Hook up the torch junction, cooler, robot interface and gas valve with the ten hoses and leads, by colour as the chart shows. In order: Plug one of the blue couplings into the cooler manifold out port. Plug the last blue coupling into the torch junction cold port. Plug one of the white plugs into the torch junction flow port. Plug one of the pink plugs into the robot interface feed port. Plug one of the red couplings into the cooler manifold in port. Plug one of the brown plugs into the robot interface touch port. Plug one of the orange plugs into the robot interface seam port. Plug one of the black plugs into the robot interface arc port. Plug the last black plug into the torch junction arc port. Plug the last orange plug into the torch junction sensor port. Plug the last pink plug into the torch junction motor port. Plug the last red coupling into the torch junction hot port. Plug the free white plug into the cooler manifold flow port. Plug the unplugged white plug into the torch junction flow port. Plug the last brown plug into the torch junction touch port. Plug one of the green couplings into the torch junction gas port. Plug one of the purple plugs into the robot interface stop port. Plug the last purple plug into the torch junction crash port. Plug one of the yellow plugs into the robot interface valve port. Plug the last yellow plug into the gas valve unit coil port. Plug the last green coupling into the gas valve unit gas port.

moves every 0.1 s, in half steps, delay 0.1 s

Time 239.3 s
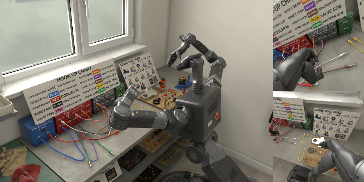C529 R578668659485579440430534563096t515488623i521606624m504606625r487607622l472604602e664670667 L486722582511598518585500447008t517470606i518436608m506457574r490460566l479461560e487669481

L566500517501534498500
L544500512501522498500
L521500503500512500500
L508498500
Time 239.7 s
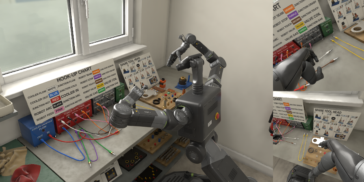C529 R578668659485579440430534563096t515488623i521606624m504606625r487607622l472604602e664670667 L498722585516597516571500430008t517470606i518436608m506457574r490460566l479461560e486668483

hold
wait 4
L500500500
hold
hold
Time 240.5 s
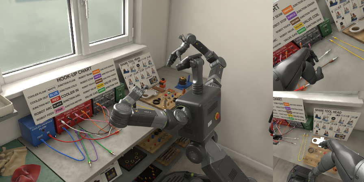C529 R578668659485579440430534563096t515488623i521606624m504606625r487607622l472604602e664670667 L498722585516598516571500429008t517470606i518436608m506457574r490460566l479461560e486668484

hold
B500501500
B500508500
B500520500
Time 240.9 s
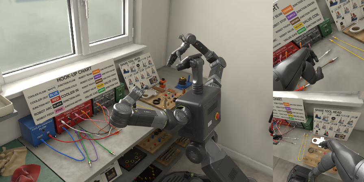C529 R578668659485579440430534563096t515488623i521606624m504606625r487607622l472604602e664670667 L498722585515598516571500429008t517470606i518436608m506457574r490460566l479461560e486668484

B500534499
B500547499
B499556499
B499559499
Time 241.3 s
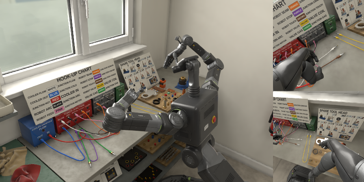C529 R567668647485579440430534563096t515488623i521606624m504606625r487607622l472604602e655670657 L488722573515598516571500429008t517470606i518436608m506457574r490460566l479461560e478668473

B500559499
L505496503500500500500 B500555499
B500547500
B500536500
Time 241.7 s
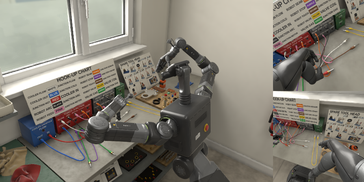C529 R552668628485579441430534563096t515488623i521606624m504606625r487607622l472604602e640670638 L472722554516597516571500429008t517470606i518436608m506457574r490460566l479461560e461667455

B500522500
hold
hold
hold
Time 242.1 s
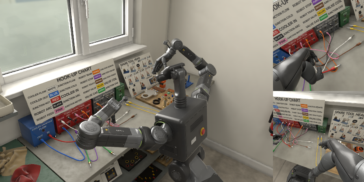C529 R547668622485579441430534563096t515488623i521606624m504606625r487607622l472604602e634671630 L467722548516597516571500429008t517470606i518436608m506457574r490460566l479461560e454667447

L500498498
hold
hold
hold
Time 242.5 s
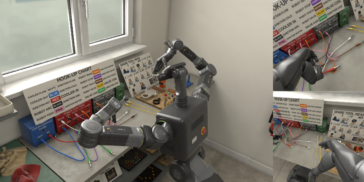C529 R547668622485579440430534563096t515488623i521606624m504606625r487607622l472604602e634670630 L467722549516597516571500429008t517470606i518436608m506457574r490460566l479461560e455668447

hold
L504510501
L507526502
L509548504
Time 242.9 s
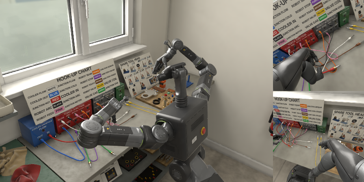C529 R547668622485579440430534563096t515488623i521606624m504606625r487607622l472604602e634670630 L467724549516597516571500429008t517470606i518436608m506457574r490460566l479461560e455668447

L512566505
L514576509500498500500
L516576508e483530533
L514570507e488526534
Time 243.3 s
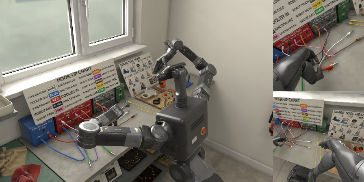C529 R547668622485579440430534563096t515488623i521606624m504606625r487607622l472604602e634670630 L470737551516598516571500430008t517470606i518436608m506457574r490460566l479461560e452672452

L511564503
L507548502
L504542499
L500526500
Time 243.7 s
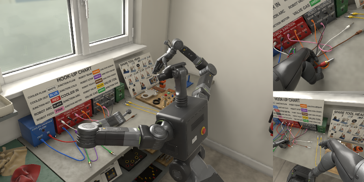C529 R547668622485579440430534563096t515488623i521606624m504606625r487607622l472604602e634670630 L472749552516598515571500430008t517470606i518436608m506457574r490460566l479461560e450678457

L500516498
hold
L501502496
hold
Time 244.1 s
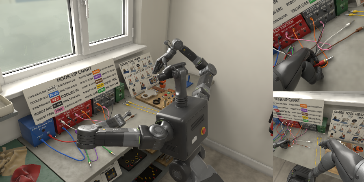C529 R547668622485579440430534563096t515488623i521606624m504606625r487607622l472604602e634670630 L471751552516597516571500430008t517470606i518436608m506457574r490460566l479461560e449680458

hold
hold
L500500498
hold
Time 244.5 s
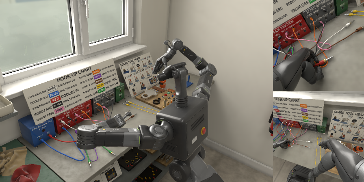C529 R547668622485579440430534563096t515488623i521606624m504606625r487607622l472604602e634670630 L472752552516598516571500430008t518469606i518436608m506457574r490460566l479461560e449680458

L500496498t500496500i500505500
L501490498
L502488500i501505500
L502490500t500498500i501505500
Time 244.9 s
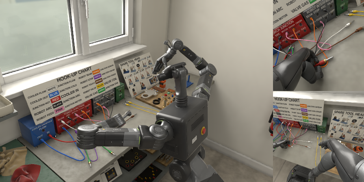C529 R547668622485579440430534563096t515488623i521606624m504606625r487607622l472604602e634670630 L472751552516598516571500430003t518466606i518440608m506457574r490460566l479461560e449680458

Lt500498500i501505500
Li500505500
Lt500498500i500505500
L500498498t500502500i500501499
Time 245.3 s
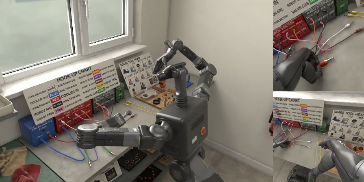C529 R547668622485579440430534563096t515488623i521606624m504606625r487607622l472604602e634670630 L472750552516598516571500430000t517464606i519445608m506457574r490460566l479461560e449680458

L500492498t501494496i502507495m500500498r500500498l500500499
L500484498t502486491i503513490m500500497r500500497l500500497
L499464496t503480488i504518487m500500497
L496442493m500500497r500500497l501500497
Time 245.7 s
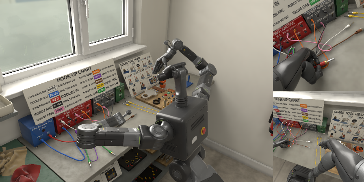C529 R547668622485579440430534563096t515488623i521606624m504606625r487607622l472604602e634670630 L471748552516598516571500430000t518464606i520446608m506457572r490460564l479461558e449679458

L493432489m500500497r500500497l501499497e512462474
Re501498498 L491438490t503479486i504519487m500500497e512466474
L494454491m500500497r500500497l500500498e510474481
Re497506503 L497478495m500500497l500500498
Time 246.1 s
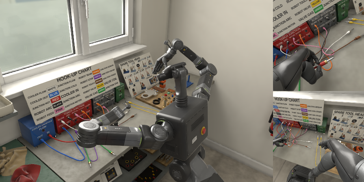C529 R547668622485579440430534563096t515488623i521606624m504606625r487607622l472604602e634670630 L470737551516597516571500430000t518465607i519447608m507457569r490460561l479460555e452673453

Lt503478485i504519486m500500497r500499497l500500498
hold
Lt503477485m500500497l500499498
L501496496m500499498r499499499
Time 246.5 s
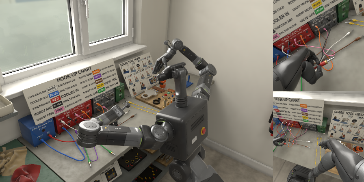C529 R547668622485579440430534563096t515488623i521606624m504606625r487607622l472604602e634670630 L470735550516598516571500430000t518465608i519448608m507457565r491459558l479460552e452671452

L498486490501494498500
L491470481505486497500
L484446467509474494500t503477484m500499499r500499499l500499500
L476426452512466491500
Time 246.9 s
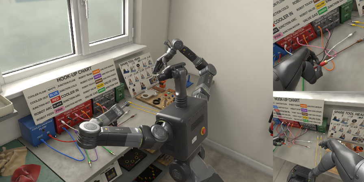C529 R547668622485579440430534563096t515488623i521606624m504606625r487607622l472604602e634670630 L469732548516597519575500434000t518465608i519447608m507456563r490459557l478459551e453671450

L469408440516456490500
L459402434518450489500t503475482i505522483r500499499
L445412435517446492500t504473479i506523480
L430430439513444495500t504471477i506525478
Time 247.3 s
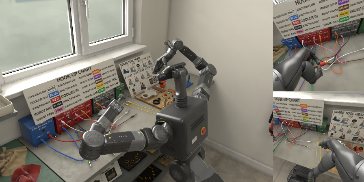C529 R547668622485579440430534563096t515488623i521606624m504606625r487607622l472604602e634670630 L463716539515593532590501456000t518465608i519447608m507455563r490458556l478458551e459672435

L409458446508444498500e517508469
L396482453502444500500e507500488
L392506470496442501500e492488516
L400520487492442500500e478478544
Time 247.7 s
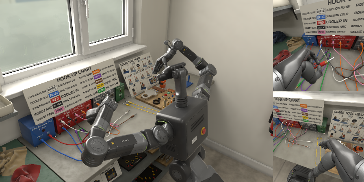C529 R547668622485579440430534563096t515488623i521606624m504606625r487607622l472604602e634670630 L444707528502591542600500496000t517465608i519447609m507455563r490457556l478458551e462674428

L416536512487442499500e466462580
L429544531485440497500
L438550544483440496500
L446554548482440494500
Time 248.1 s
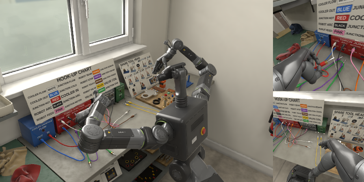C529 R547668622485579441430534563096t515488623i521606624m504606625r487607622l472604602e634670630 L427714530489594533594499535000t517465608i519447609m507455563r490457556l478458551e457668441

L455560546484446494500t504472478i506524479
L465568541488452495500t504474481i505522482l500500499
L475576535493462496500t503478485i504519486m500500499r500499499
L483578531496470499500t503475483i505521484
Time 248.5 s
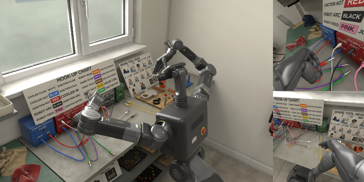C529 R547668623485579440430534563096t515488623i521606624m504606625r487607622l472604602e634670630 L418727539484597518576500565000t518465609i519448609m507455563r490457556l478458551e451666467

L485574532498480500500t504473480i506522481e494532571
L482564537500486500500t504471477i506524478m500500501e499526566
L477542542502492500500t505470476i507525477e502524559
L475524543r500500501
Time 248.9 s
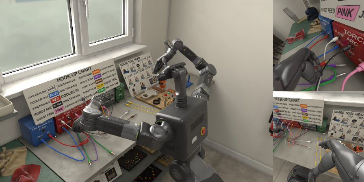C529 R547668622485579441430534563096t515488623i521606624m504606625r487607622l472604602e634670630 L415741546483598514566500575000t518465609i519448609m507455562r490456555l478458550e450672481

L479510534
L485502522t504471477i506524479
L490498511t503475481i505521483m500500499r499500499l500499500
L495498503500500502500t502479486i504518487m500499498r499499498l500499499
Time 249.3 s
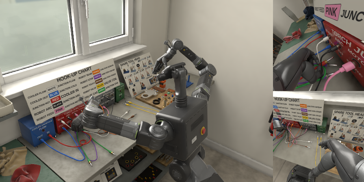C529 R547668623485579440430534563096t515488623i521606624m504606625r487607622l472604602e634670630 L411744552483597515566500576000t518465609i519448609m507455563r490456556l478458550e451675490

Lt502483489i503514490
L500498498l501500500
Lm500501501r500501500
hold
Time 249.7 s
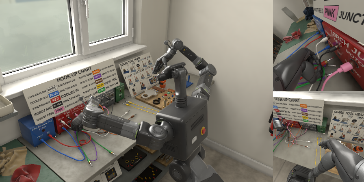C529 R547668622485579440430534563096t515488623i521606624m504606625r487607622l472604602e634670630 L410744553482597515565501576000t518465609i519448609m507454561r489456555l478457549e451676491

hold
hold
hold
L496496499502504500500
L490496502502506500500
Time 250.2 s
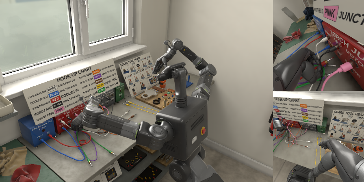C529 R547668622485579440430534563096t515488623i521606624m504606625r487607622l472604602e634670630 L410744553482597515566501576000t518465609i519448609m507455562r490457555l478458550e451676491

L483496506502510501500
L481496509500510502500
L481496509500508502500
L485496508
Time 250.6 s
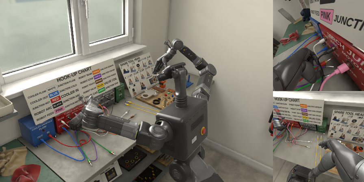C529 R547668622485579440430534563096t515488623i521606624m504606625r487607622l472604602e634670630 L408743554483597517570500572000t518465609i519448609m507455562r490457555l478458550e451676490

L488496509
L490496509t502480487i504516488m500500501r500500501l500500501
L491498506t502477484i504519485
L492498502t503475482i505521483
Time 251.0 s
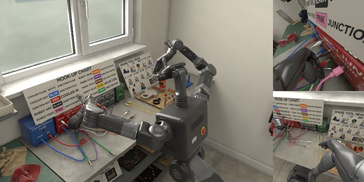C529 R547668622485579440430534563096t515488623i521606624m504606625r487607622l472604602e634670630 L405743556483597517571500571000t518465609i519448609m507455562r490457555l478458550e451676492

L494498501t504472480i506522481
Lt504470477i506524478
L498496499t504469475i506525477
hold
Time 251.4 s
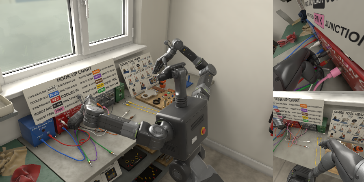C529 R547668622485579440430534563096t515488623i521606624m504606625r487607622l472604602e634670630 L404743557483597517571500571000t518465609i519448609m507455563r490457556l478458551e451677493

Li506524478
hold
L496496499500498500500
L495494503502492501500
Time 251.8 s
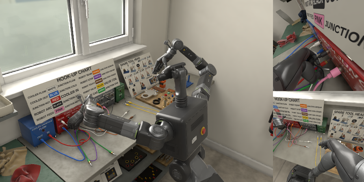C529 R547668622485579440430534563096t515488623i521606624m504606625r487607622l472604602e634670630 L404743557483597517571500571000t518465610i519449608m507455563r490457556l478458551e451677493

L491494506502490501500
L488494509502492501500
L484496510500494502500t505471476i505521482
L482498512t506475482
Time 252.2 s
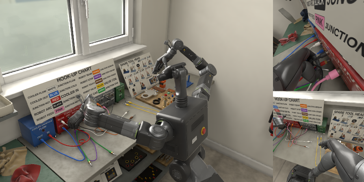C529 R548668622485579440430534563096t515488623i521606624m504606625r487607622l472604602e634670630 L404742558481597517567500574000t516459605i520452606m507455563r490457556l478458551e452677495

L486498510500496500500
L490494509t510481487i504514488
L492494508500498500500i503512490
hold
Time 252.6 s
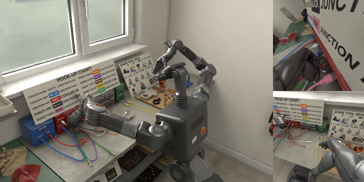C529 R547668622485579440430534563096t515488623i521606624m504606625r487607622l472604602e633670630 L401743560480597517565500576000t512452602i522460601m506455563r490457556l478458551e453679499

Li503512489
hold
hold
L493496506
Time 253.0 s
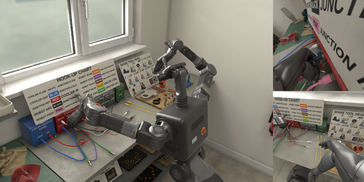C529 R547668622485579440430534563096t515488623i521606624m504606625r487607622l472604602e634670630 L401743560479596517564501577000t512451602i521460601m506455564r490457556l478458551e453679499

L488498509
L488498511
hold
L497498505
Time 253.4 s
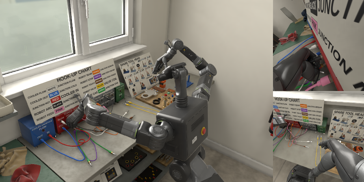C529 R547668622485579441430534563096t515488623i521606624m504606625r487607622l472604602e634670630 L400743561479596517564501577000t512451602i521460601m506455564r490457556l478458551e453679500

L502498501
L505498497
L509498494
L509498496
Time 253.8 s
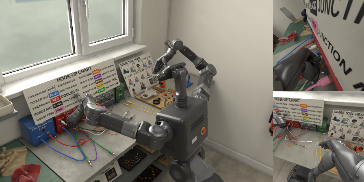C529 R547668622485579440430534563096t515488623i521606624m504606625r487607622l472604602e634670630 L400743561479596517564500577000t512451602i521460601m506455564r490457556l478458551e453679500

hold
Lm500500499
hold
hold
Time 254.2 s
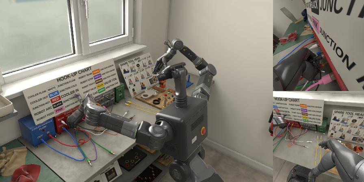C529 R547668623485579440430534563096t515488623i521606624m504606625r487607622l472604602e634670630 L401743560479596517564501576000t512451602i521460601m506455564r490457556l478458551e453679499

hold
hold
hold
hold
hold
